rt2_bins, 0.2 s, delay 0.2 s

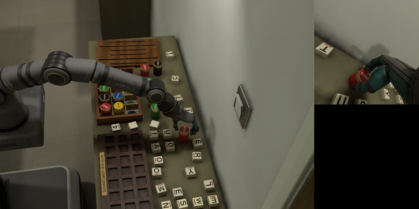R 685 -163 57, 0 0 -100, 93 -36 0, 42, tips 13 12 105, 18 66 106, 3 67 106. Base. Camera 409 -987 1139, 14 66 -74, 98 -17 3

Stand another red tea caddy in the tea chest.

0 128 128 128 128 128 128 194 128 127 128 128 127 128 128 125 128 128 128 128
